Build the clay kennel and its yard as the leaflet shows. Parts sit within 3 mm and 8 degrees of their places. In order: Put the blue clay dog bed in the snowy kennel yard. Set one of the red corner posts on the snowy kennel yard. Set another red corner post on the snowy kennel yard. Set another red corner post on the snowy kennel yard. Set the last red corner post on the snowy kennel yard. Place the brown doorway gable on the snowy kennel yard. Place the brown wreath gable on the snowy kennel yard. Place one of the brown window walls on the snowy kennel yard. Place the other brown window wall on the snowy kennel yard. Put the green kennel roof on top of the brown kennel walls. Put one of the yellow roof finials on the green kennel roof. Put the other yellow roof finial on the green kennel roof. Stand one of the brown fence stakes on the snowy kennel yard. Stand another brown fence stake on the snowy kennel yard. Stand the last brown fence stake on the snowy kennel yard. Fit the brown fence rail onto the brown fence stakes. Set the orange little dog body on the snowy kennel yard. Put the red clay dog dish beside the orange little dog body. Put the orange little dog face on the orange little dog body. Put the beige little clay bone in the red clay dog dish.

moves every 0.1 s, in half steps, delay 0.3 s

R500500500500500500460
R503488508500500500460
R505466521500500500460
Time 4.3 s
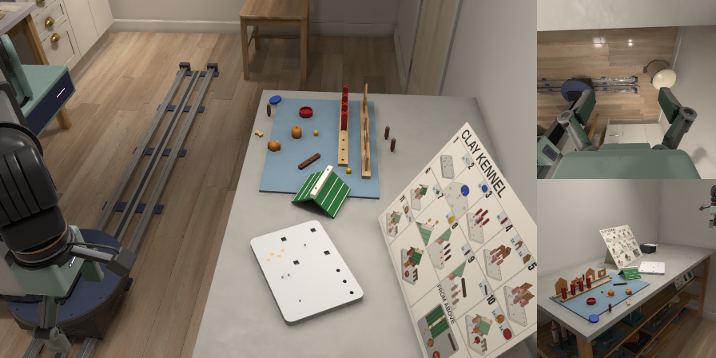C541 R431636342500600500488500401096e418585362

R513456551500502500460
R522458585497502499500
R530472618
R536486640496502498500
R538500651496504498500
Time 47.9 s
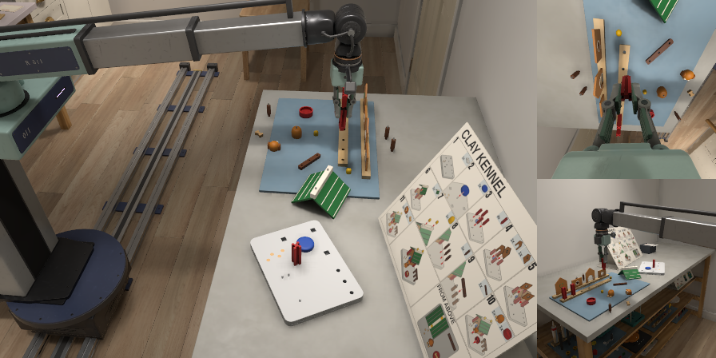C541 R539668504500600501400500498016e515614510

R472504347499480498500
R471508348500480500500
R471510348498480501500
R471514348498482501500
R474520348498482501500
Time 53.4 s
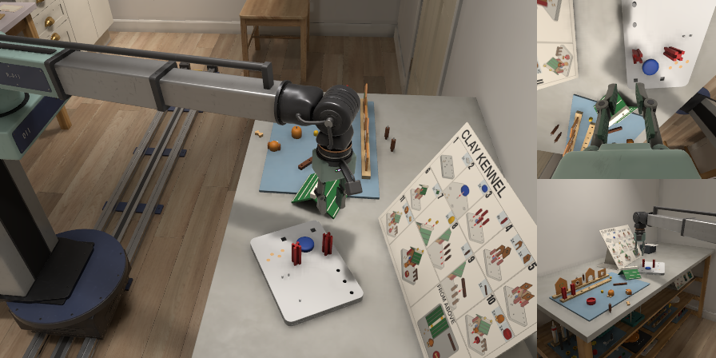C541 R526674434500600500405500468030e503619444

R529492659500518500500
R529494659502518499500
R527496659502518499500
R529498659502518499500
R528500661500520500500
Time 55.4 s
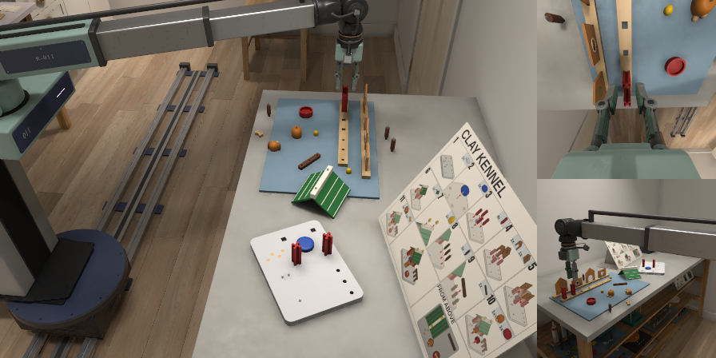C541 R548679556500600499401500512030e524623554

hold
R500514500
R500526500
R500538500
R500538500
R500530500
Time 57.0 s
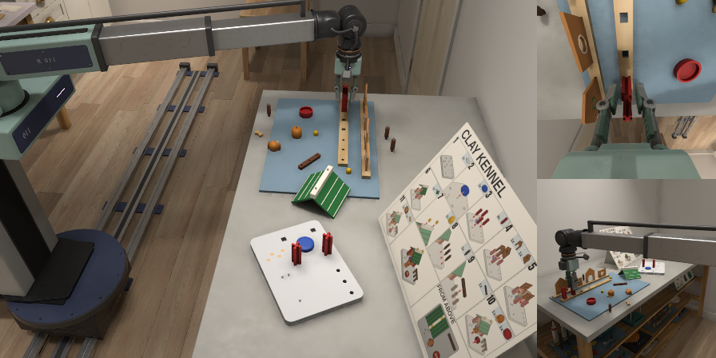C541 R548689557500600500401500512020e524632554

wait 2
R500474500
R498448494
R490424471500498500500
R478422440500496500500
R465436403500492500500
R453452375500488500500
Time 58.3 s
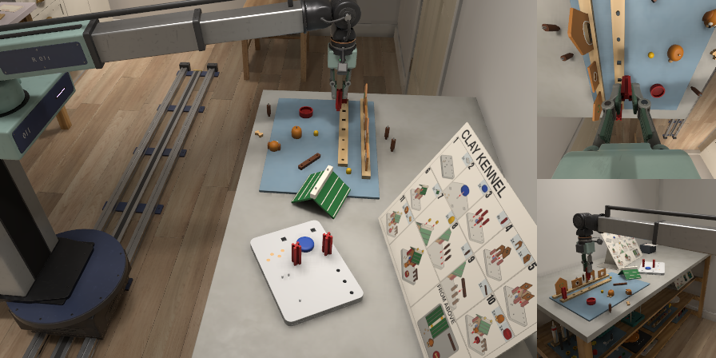C541 R540672534500600500400500505016e516618536

R444500352498482501500
R444502352498482501500
R444502352500480500500
R443504350500480500500
R443506350500480500500
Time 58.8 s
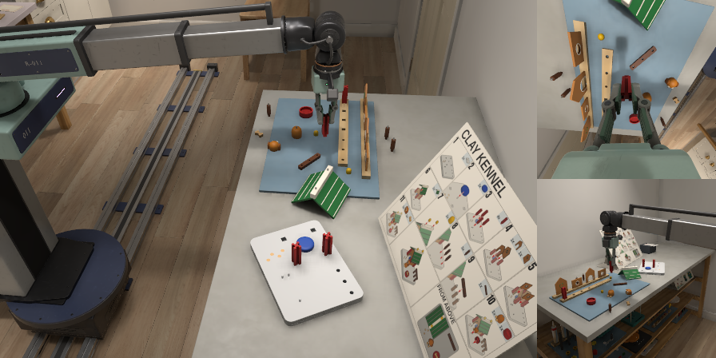C541 R528671502500600500400500492016e504616508

R443510350498482501500
R444512352498482501500
R444516352498484501500
R444518354500484500500
R445524360500486500500
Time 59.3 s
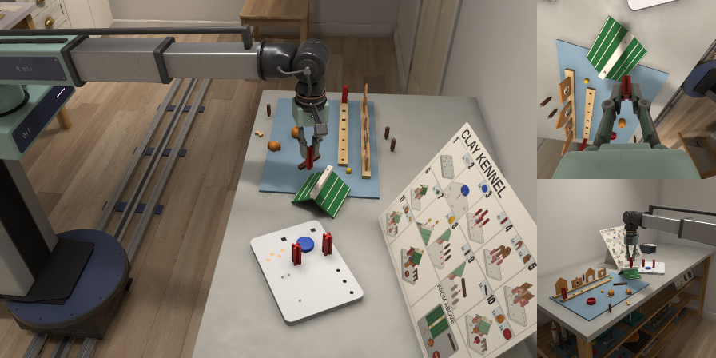C541 R515672470500600500402500478016e492617480

R451528371500488500500
R460534392498490501500
R467538413497492499500
R478542443
R487540467
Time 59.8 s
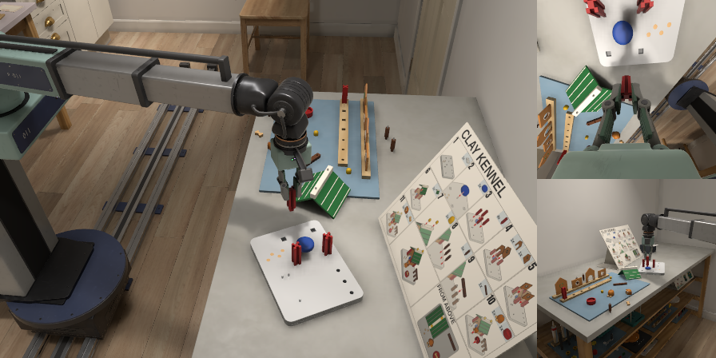C541 R504677441500600501405500468016e482621453

R495528486
R499514496500500500500
hold
hold
hold
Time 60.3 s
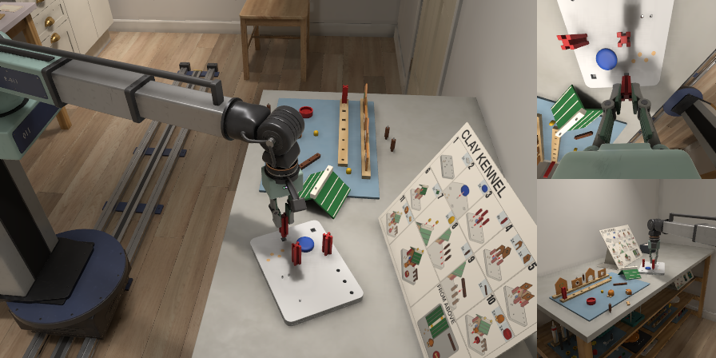C541 R500685431500600500406500465016e478628442

R501502502
R501506502
R501510502
hold
R500506500
R500504500
R500506500
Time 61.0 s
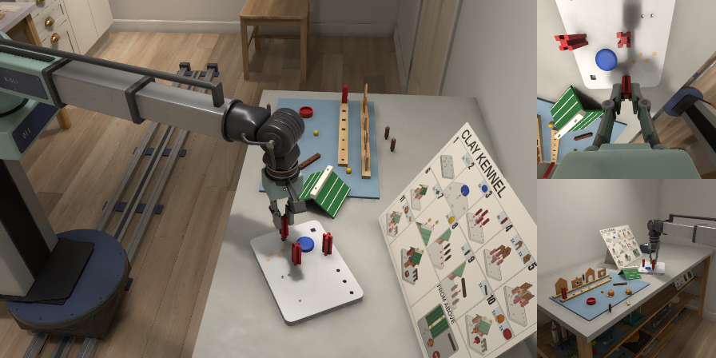C541 R500686431500600500406500465016e478630442

R500506500
R498506501
R500506500
R500506500
R500506500
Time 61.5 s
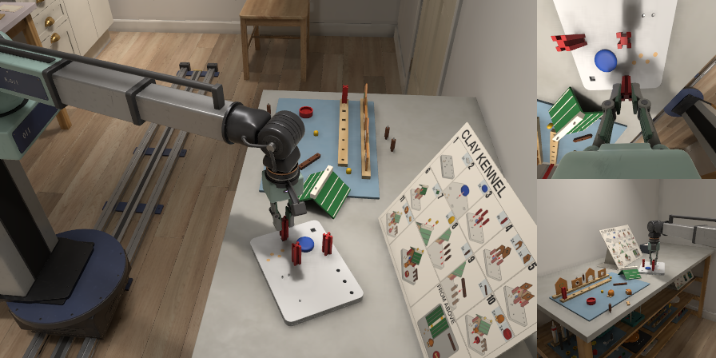C541 R500687431500600500406500465016e478631442

R500506500
R500508500
hold
R500506500
hold
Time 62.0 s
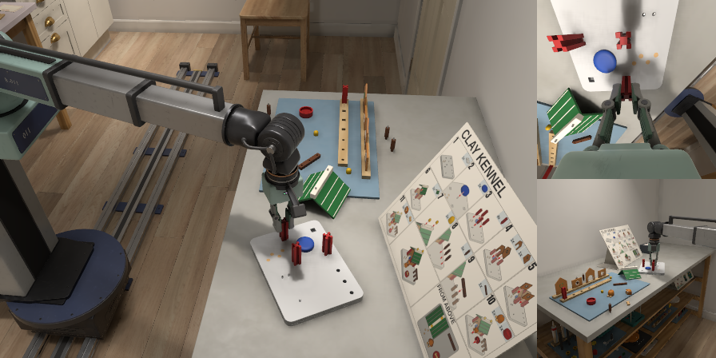C541 R500688431500600500406500465016e478632442

hold
hold
R500502500500500500510
R500502500500500500508
hold
hold
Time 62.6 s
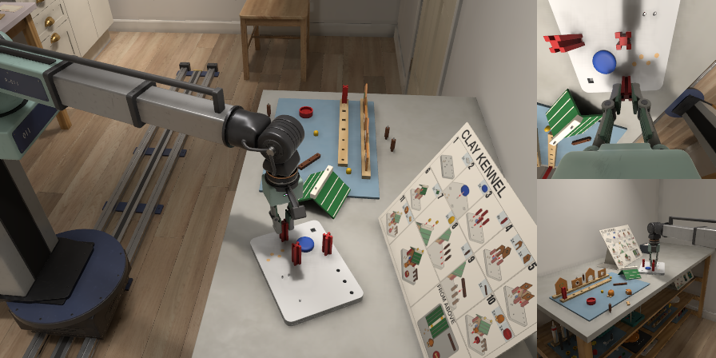C541 R500689431500600500406500465016e478633442

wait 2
R500474500
R502448503
R510424525500502500500
R519420552500504500506
R532432589500506500500
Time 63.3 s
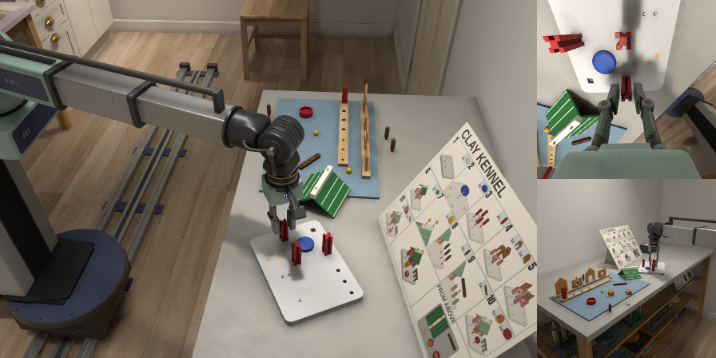C541 R500689431500600500406500465024e478632442

R540446618500510500500
R548464637500512500500
R551474645500514500500
R552482646501514502500
R552488646501514502500
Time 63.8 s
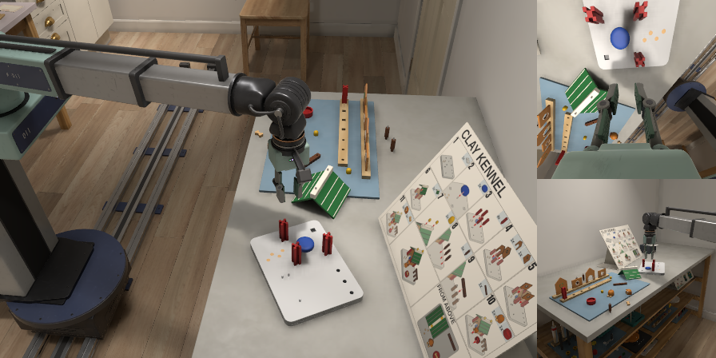C541 R505674444500600500405500468030e482619454

R552490646502516499500
R552492646502516499500
R553494648502518499500
R553496648500518500500
R553498648500518500500
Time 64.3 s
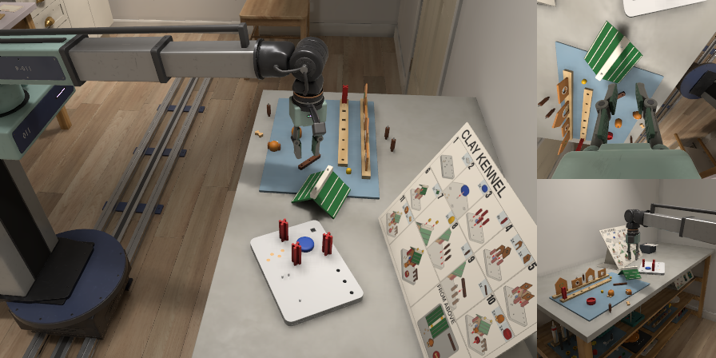C541 R516670474499600500402499478030e492616481

R550498647500516500500
R552500646502516499500
R552502646502516499500
R553504648502518499500
R551506649500516500500
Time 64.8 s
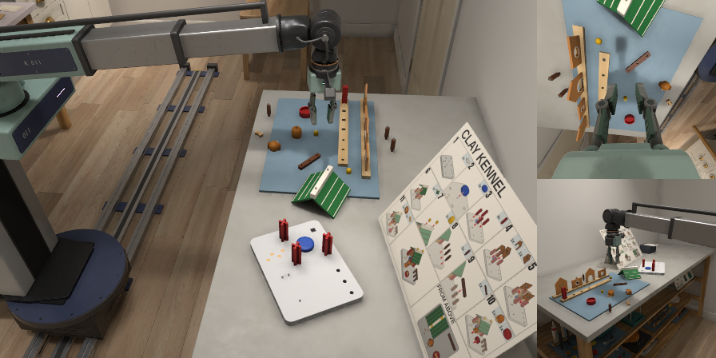C541 R527669506500600499400500491030e503615509

R551508649500516500500
R552512646500514500500
R550516640502514499500
R547522632502512499500
R540530615502510499500
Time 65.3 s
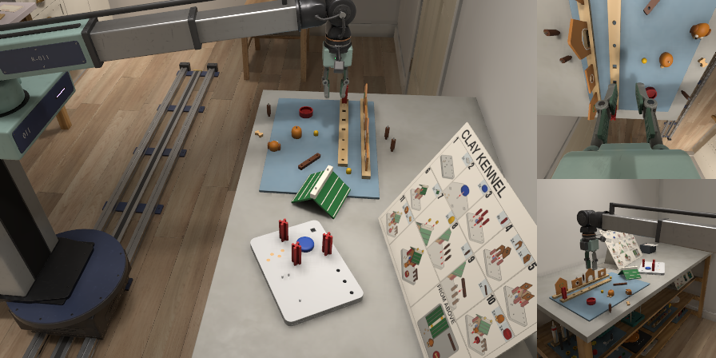C541 R538670537500600499400500503030e514615536

R532536597
R523542565500504500500
R513544537
R507534517500502500500
hold
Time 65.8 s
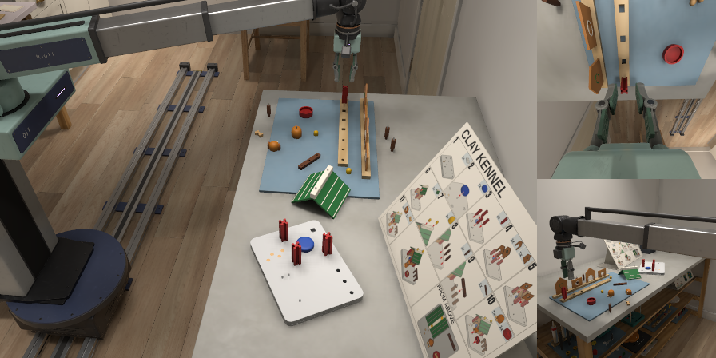C541 R548675564500600500401500512030e523620560

hold
hold
R499512498
R499526498
R500536500
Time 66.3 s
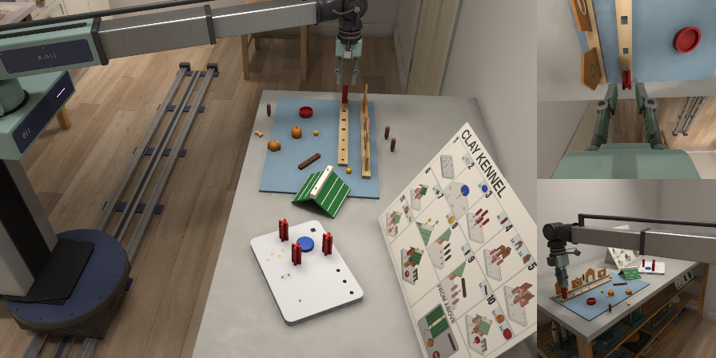C541 R550681569500600500401500513030e525625565

R500538500
R500530500
R500520500
hold
hold
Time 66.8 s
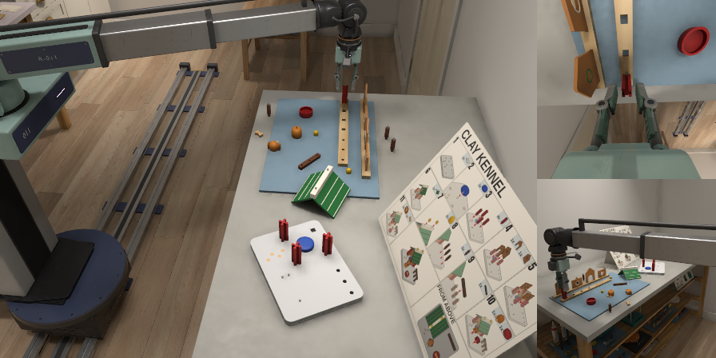C541 R550687569500600500401500513030e525630565

R500500500500500500480
hold
hold
hold
hold
hold
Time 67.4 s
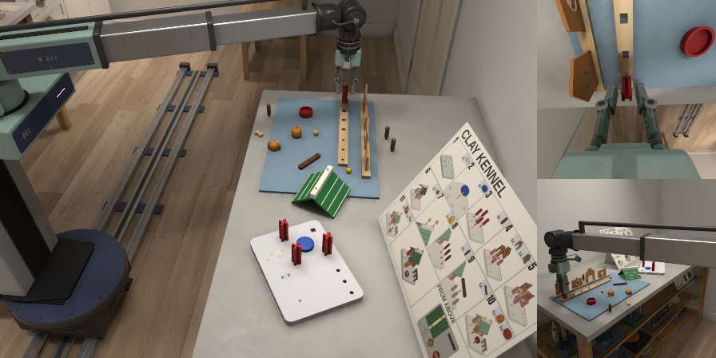C541 R550688569500600500401500513029e525632565

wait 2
R500476500
R498450497
R494424477500498500500
R487416449500496500500
R479426410500492500500
R470442382500490500500
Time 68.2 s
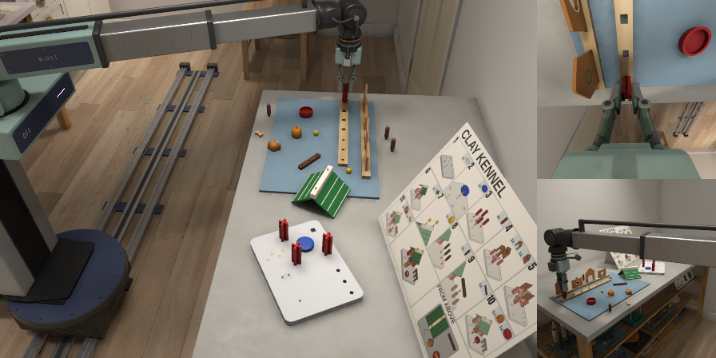C541 R550685569500600500401500513016e525629565

R465460361500488500500
R465472354500486500500
R463480351500484500500
R463486351500484500500
R463490351500484500500
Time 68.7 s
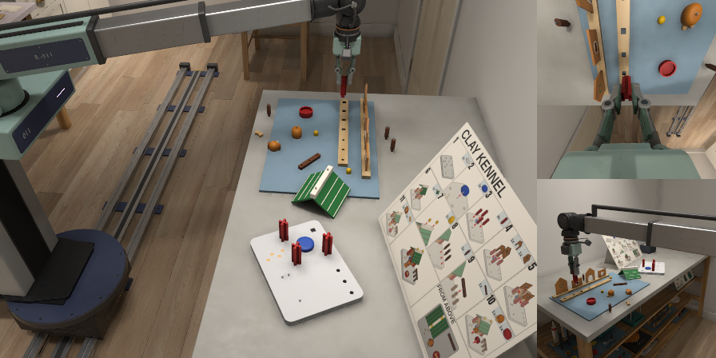C541 R545671551500600500400500508016e520616548

R465492350500482500500
R465494350498482501500
R465496350498482501500
R463498351498482501500
R462498349500482500500
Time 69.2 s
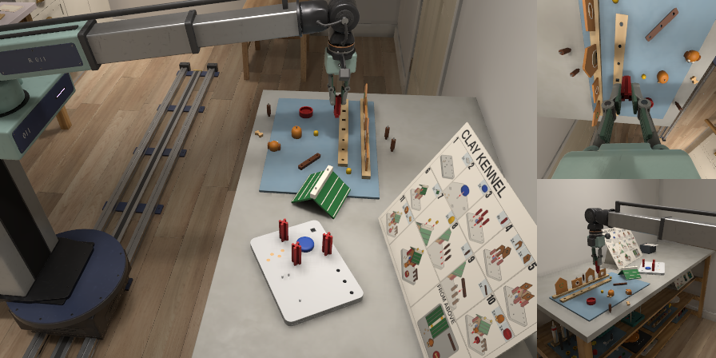C541 R537668519501600501400501496016e512613519

R462500349500482500500
R463502351500482500500
R463506351498482501500
R463512351497482499500
R463516351497484499500
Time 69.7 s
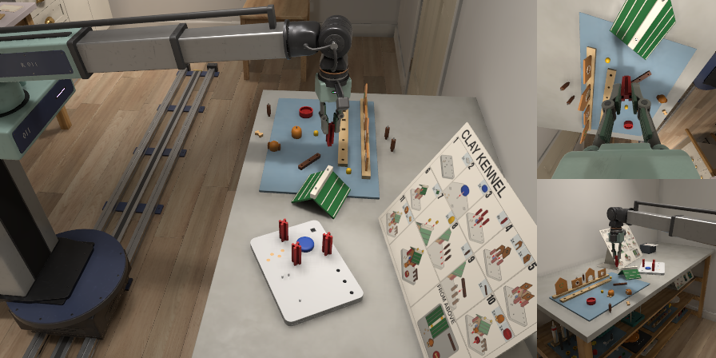C541 R529667487500600501402500482016e505613491

R464522352500486500500
R467530363500488500500
R471542379500490500500
R479556413
R487564446498496501500
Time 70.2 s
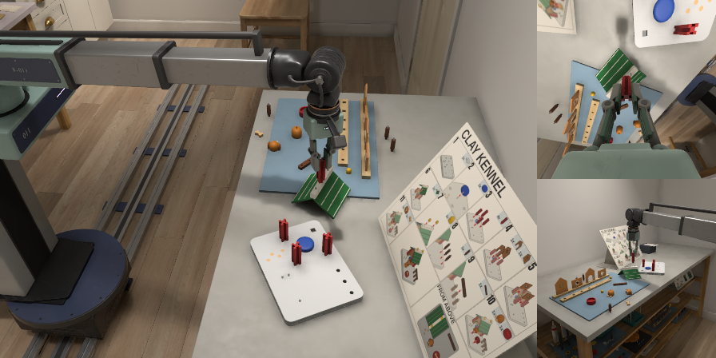C541 R521669455500600500405500470016e498615463

R495562475
R499552491
R499532498
hold
hold
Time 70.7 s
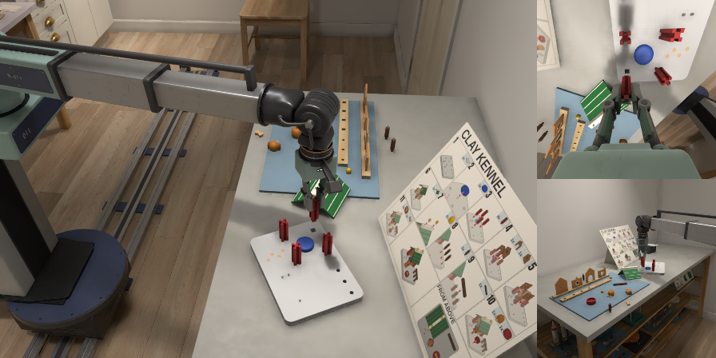C541 R517681437500600500406500465016e494625447

hold
R500500500
hold
R500502500
R500506500
R500510500
hold
R500508500
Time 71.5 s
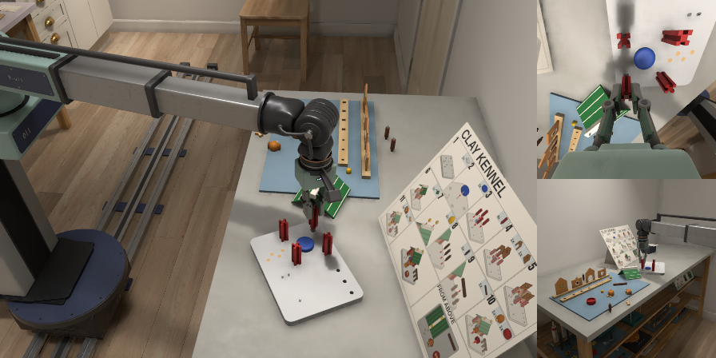C541 R517685437500600500406500465016e494629447

hold
R500506500
R500506500
R500508500
R500510500
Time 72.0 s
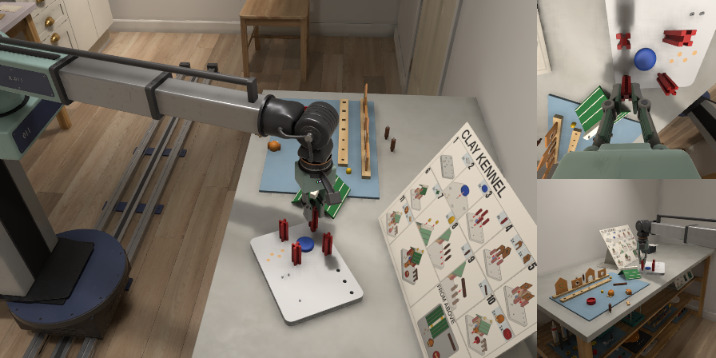C541 R517687437500600500406500465016e494630447

R500510500
R500508500
R500506500
R500504500
hold
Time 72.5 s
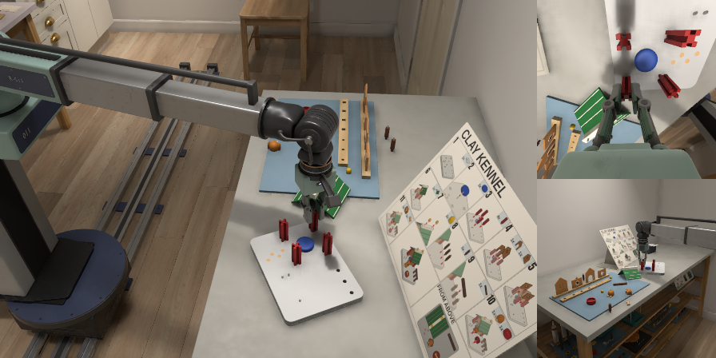C541 R517688437500600500406500465016e494632447

R500502500
hold
hold
R500502500500500500510
R500502500500500500508
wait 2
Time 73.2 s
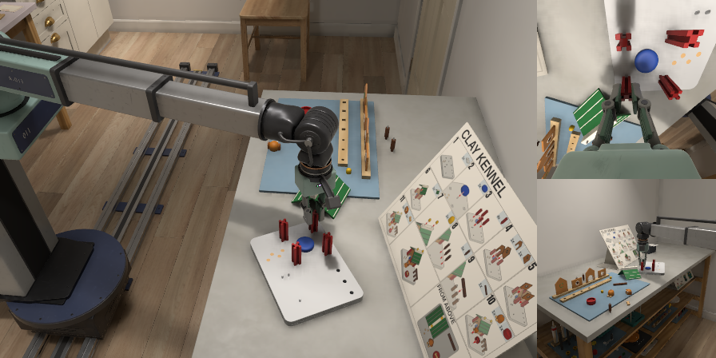C541 R517689437500600500406500465016e494633447

hold
hold
R500474500
R502448503
R509422516500502500500
R518414536500504500495
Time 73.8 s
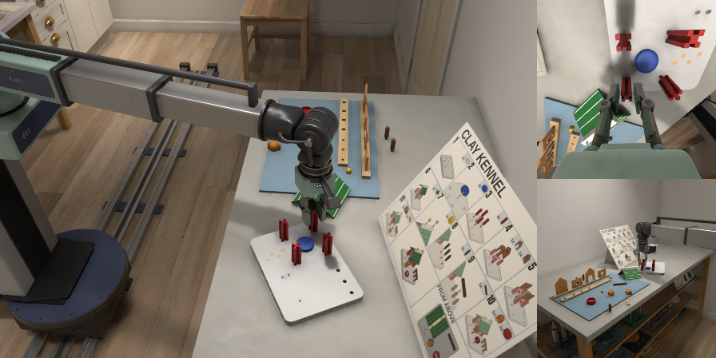C541 R517689437500600500406500465024e494633447

R536428570500510500500
R553446602500514500500
R565466623500520500500
R570476634500522500500
R568482635500526500500
